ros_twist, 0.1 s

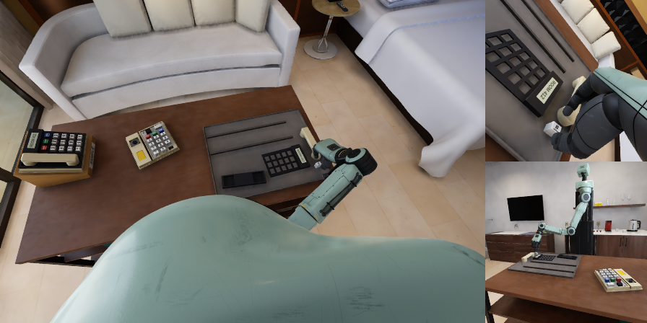R 395 -494 863, 5 -17 -98, 100 2 5, 20, tips 20 29 148, 20 83 150, 8 53 90, -13 48 79. Base. Head -20 60. Camera 92 -23 1646, 46 -17 -87, -35 -94 0

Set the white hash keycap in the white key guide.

twist: {linear: {x: 0.006, y: -0.014, z: -0.082}, angular: {x: 0.00, y: 0.00, z: 0.00}}
gripper: {position: 0.010}
thumb: {thumb_x: 0.010, thumb_y: 0.041, thumb_z: 0.000}
index: {index_x: 0.010, index_y: -0.040, index_z: 0.000}
middle: {middle_x: 0.000, middle_y: 0.000, middle_z: 0.000}
ring: {ring_x: 0.000, ring_y: 0.000, ring_z: 0.000}
cmd_vel: {linear: {x: 0.000, y: 0.000}, angular: {z: 0.00}}
head: {pan: 0.00, tilt: 0.00}
